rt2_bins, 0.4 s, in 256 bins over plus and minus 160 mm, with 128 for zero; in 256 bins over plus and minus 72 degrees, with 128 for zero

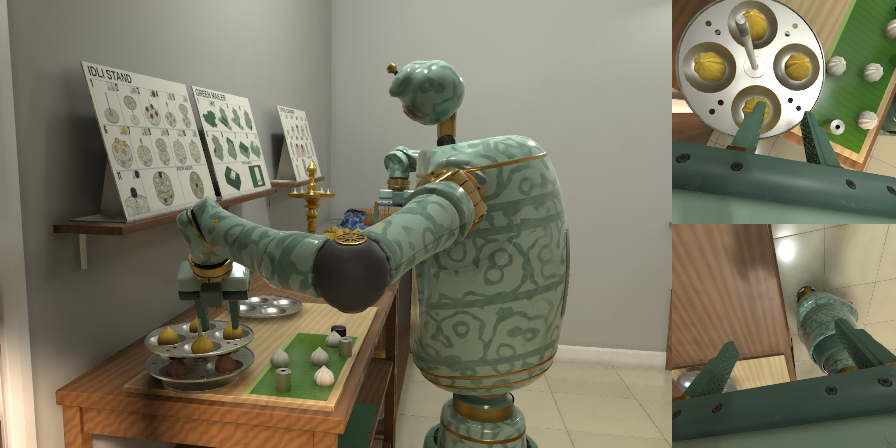R 241 -510 193, 0 17 -99, -100 -7 -2, 110. L 467 288 141, 12 -48 -87, -97 -24 0, 41. Base. Camera 74 1203 448, 20 -97 -14, -98 -20 1

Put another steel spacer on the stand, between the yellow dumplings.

0 128 128 128 128 128 128 0 63 113 99 116 125 129 160 128 128 128
